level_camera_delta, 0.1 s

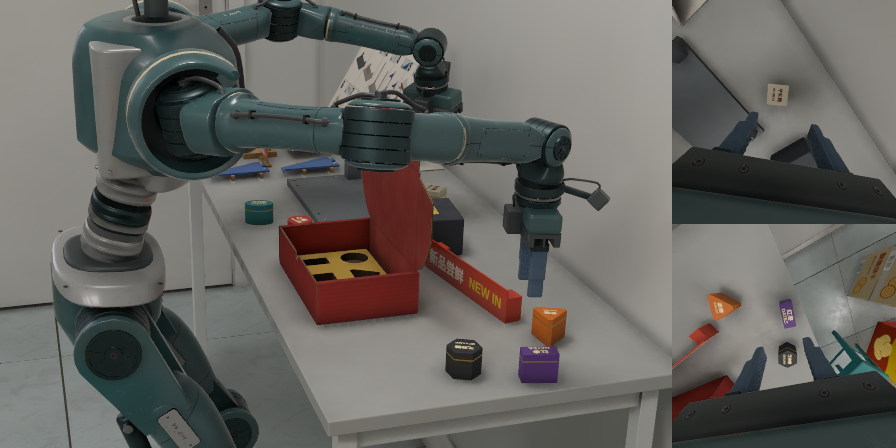R 289 658 1492, -2 100 0, 6 0 -100, 52. L 206 660 2174, 10 98 15, 81 1 -58, 70. Base. Camera 1594, 0 36 93, 100 -1 0

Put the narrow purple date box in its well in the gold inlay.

R516540487500503499500 L505539527502491497500 B500500500
